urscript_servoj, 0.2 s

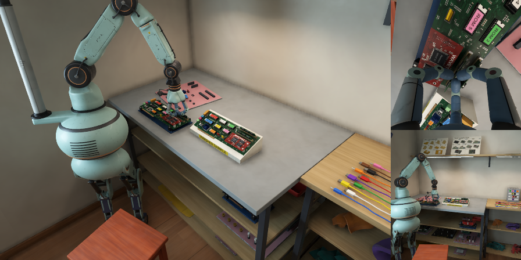R joints 88 36 121 18 24 -51, -16 -423 49, 0 0 -100, 58 -82 0, 7, tips 0 -13 131, 9 5 130, -9 5 129. Torso joints 280. Base. Camera -1304 -469 805, 83 -2 -55, -7 -100 -6
servoj([1.5417, 0.6349, 2.1055, 0.3205, 0.4170, -0.8822])
rq_move(243)
set_thumb([0.000, -0.013, 0.131])
set_index([0.009, 0.005, 0.130])
set_middle([-0.009, 0.005, 0.129])
set_torso([0.280])
set_base([0.000, 0.000, 0.0000])

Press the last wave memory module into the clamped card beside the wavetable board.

servoj([1.5479, 0.6015, 2.1045, 0.3016, 0.4541, -0.8660])
rq_move(208)
set_thumb([0.000, -0.020, 0.133])
set_index([0.017, 0.010, 0.132])
set_middle([-0.021, 0.012, 0.134])
set_base([0.000, 0.000, -0.0002])
